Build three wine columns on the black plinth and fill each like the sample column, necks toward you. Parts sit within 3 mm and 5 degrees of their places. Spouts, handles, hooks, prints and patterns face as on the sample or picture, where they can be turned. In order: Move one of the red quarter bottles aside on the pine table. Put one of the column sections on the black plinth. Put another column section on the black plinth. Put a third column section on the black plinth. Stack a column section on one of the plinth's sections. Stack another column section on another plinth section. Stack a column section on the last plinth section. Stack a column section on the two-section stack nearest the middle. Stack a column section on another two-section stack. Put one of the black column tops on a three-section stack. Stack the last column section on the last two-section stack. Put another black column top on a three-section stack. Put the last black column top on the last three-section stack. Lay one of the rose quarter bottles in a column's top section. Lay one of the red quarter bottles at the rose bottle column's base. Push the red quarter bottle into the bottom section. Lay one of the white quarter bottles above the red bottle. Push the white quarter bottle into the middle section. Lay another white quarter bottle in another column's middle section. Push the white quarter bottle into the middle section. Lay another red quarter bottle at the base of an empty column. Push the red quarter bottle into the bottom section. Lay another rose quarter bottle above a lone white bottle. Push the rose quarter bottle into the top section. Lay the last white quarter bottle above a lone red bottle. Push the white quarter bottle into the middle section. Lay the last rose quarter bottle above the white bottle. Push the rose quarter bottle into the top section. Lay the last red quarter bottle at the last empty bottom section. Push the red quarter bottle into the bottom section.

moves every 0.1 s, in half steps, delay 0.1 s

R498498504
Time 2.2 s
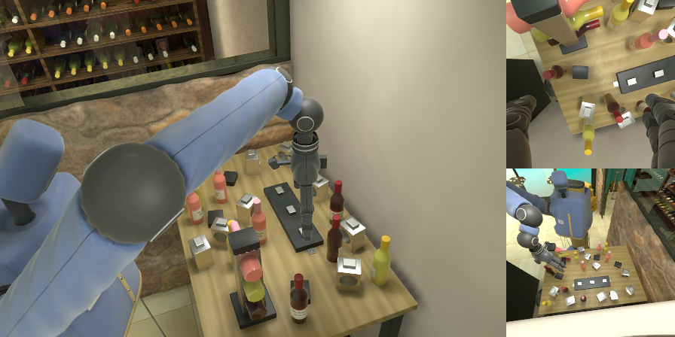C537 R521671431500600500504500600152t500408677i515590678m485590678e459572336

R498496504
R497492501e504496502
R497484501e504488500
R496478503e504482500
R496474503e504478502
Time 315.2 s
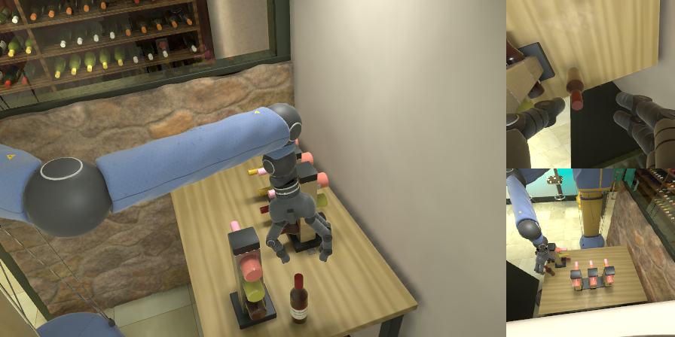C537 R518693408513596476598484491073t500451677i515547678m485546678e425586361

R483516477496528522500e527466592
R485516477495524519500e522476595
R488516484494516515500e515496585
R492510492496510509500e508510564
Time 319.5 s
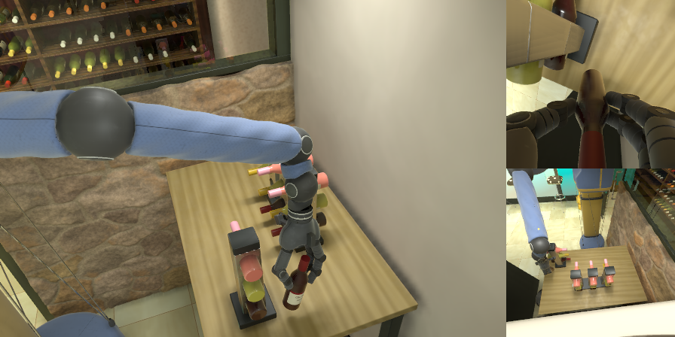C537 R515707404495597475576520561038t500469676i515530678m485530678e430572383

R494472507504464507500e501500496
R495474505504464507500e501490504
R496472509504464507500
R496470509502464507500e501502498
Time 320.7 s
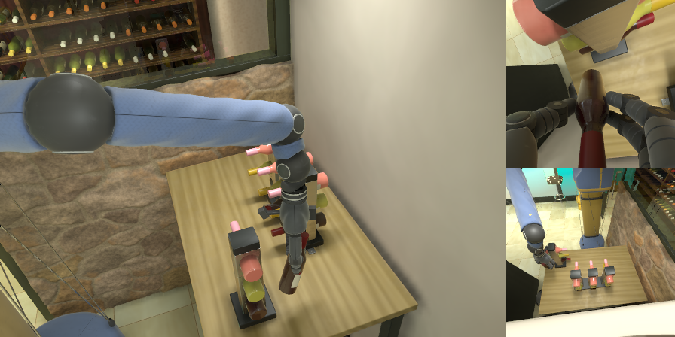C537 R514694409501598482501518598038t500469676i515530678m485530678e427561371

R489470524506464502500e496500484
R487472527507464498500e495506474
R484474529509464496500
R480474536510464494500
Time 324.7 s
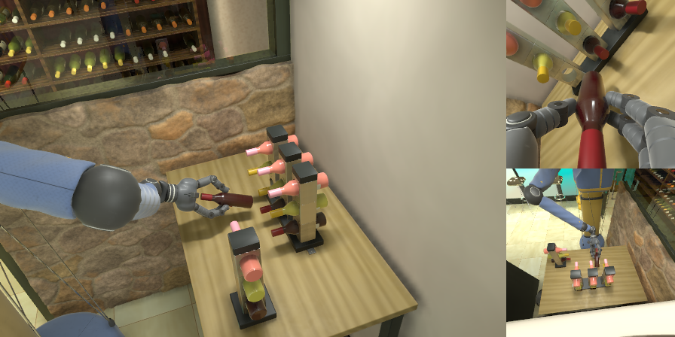C537 R458725503581547536488572432038t500470676i515530678m485531678e425612386

R512516534478486475500e499530568
R505508520486492484500e498520541
R500498506e498510516
Re499504504
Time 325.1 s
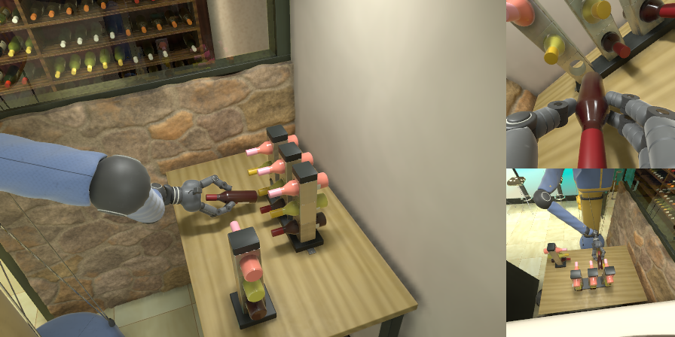C537 R460729509584541536503563422038t500470676i515530678m485531678e425615395

hold
R499496504499498496500
R507502514491494485500e497514528
R516508525481490476500e491532543
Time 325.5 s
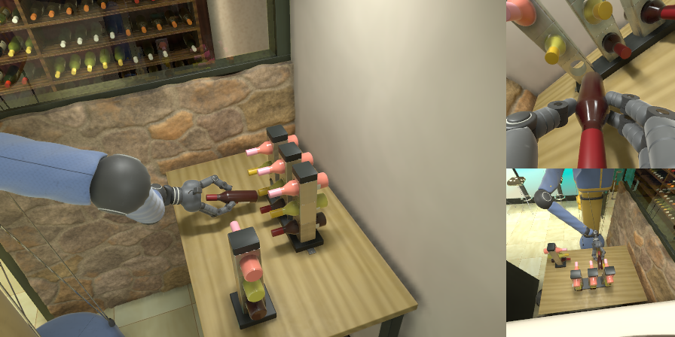C537 R461728509584539537506562422038t500470676i515530678m485531678e425616398

R520512526479488472500e491530558
R523508523479488470500
R522504518479490470500
R525498517482492473500e489516551
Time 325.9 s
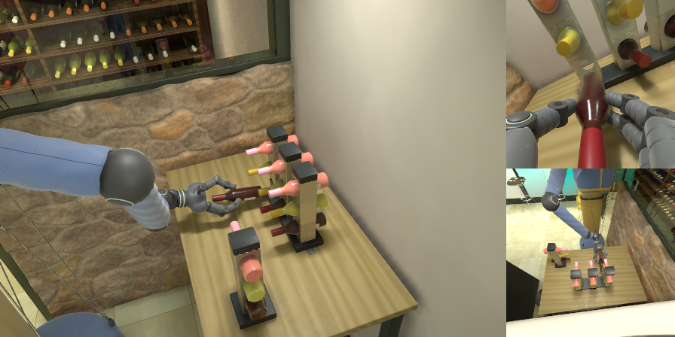C537 R466731515588528539524546414038t500470676i515530678m485531678e424618413

R521498514488496482500e488528515
R519498505493498488500
R509494504
R501494502
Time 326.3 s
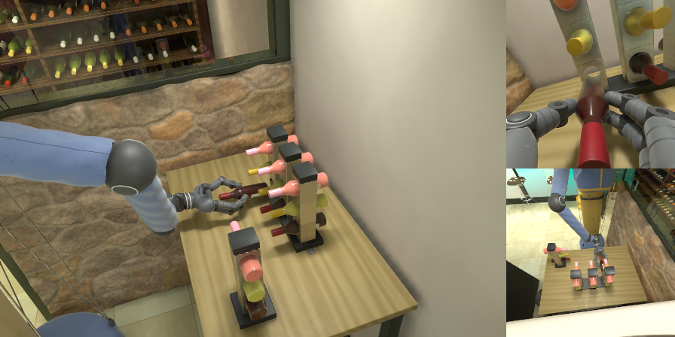C537 R471732517589521540532535412038t500470676i515530678m485530678e422621417

hold
hold
R498496501503506490500e486534507
R497496503504510485500e473564516
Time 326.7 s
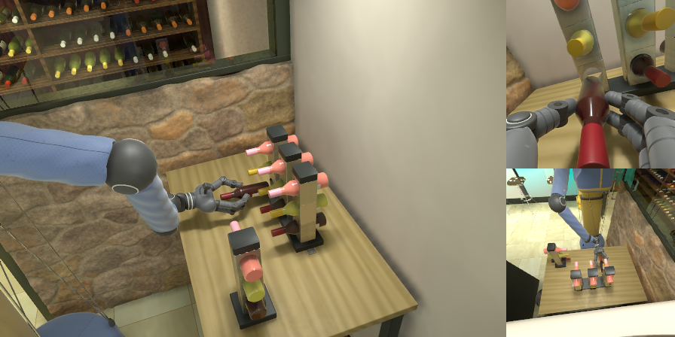C537 R472731517589520540531535412038t500470676i515530678m485530678e421623418

R495500503505510483500e467570522
R498498501507508483500e469560525
hold
R496496501502502494500
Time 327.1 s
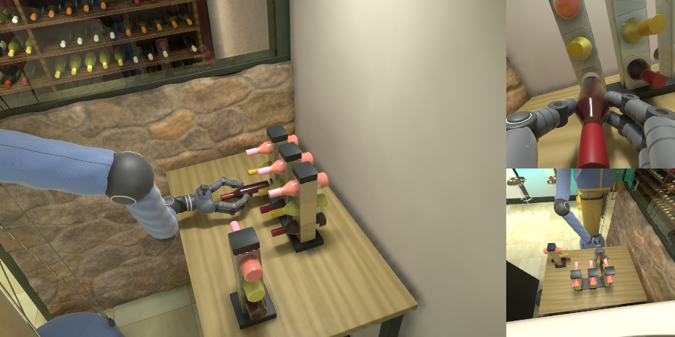C537 R472732517593511535529535411038t500470676i515530678m485530678e416634422

hold
hold
hold
hold
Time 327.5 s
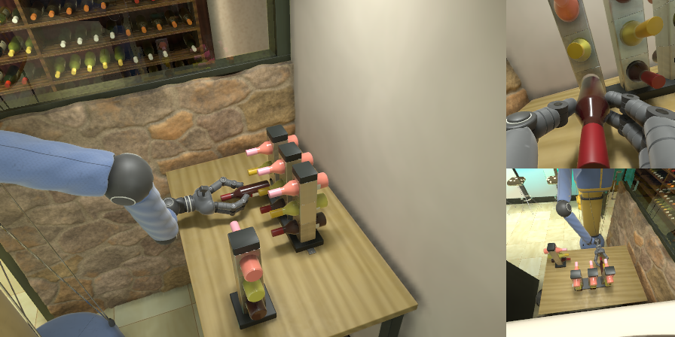C537 R472732517594509534529535411038t500470676i515530678m485530678e416635423

hold
R496494501
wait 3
R501494502
R505494503
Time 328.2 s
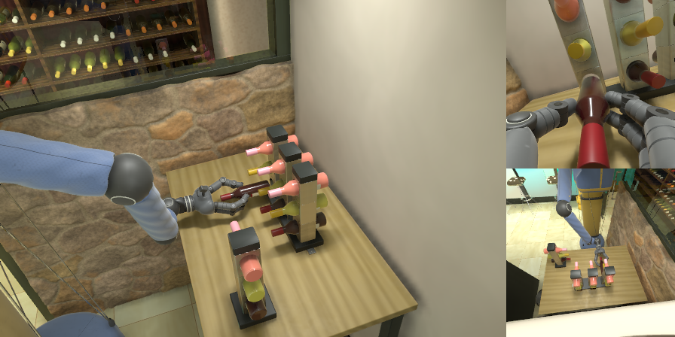C537 R472732517594509534529535411038t500470676i515530678m485530678e416635423

R507494504501500496500i500483493m500484496
R507494504
R503494503
R499494502
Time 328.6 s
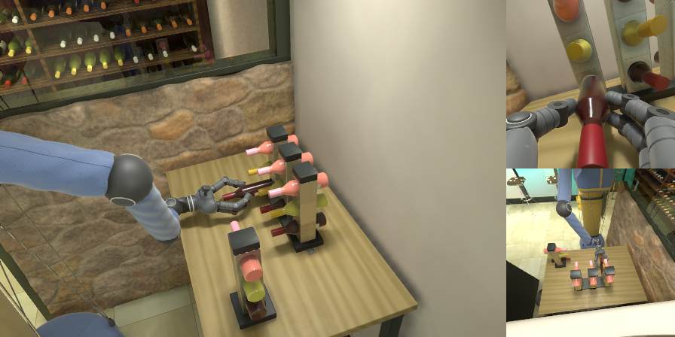C537 R474732518594508534529535411038t500470676i515529678m485530678e415635423

hold
hold
R498494501498498499500
R498494501498496501500
R498494499499496502500
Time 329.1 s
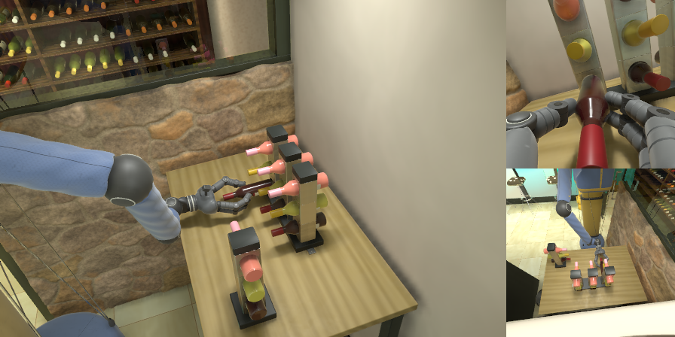C537 R474732518593509535530534411038t500470676i515529678m485530678e416634421

R498494499
hold
hold
hold
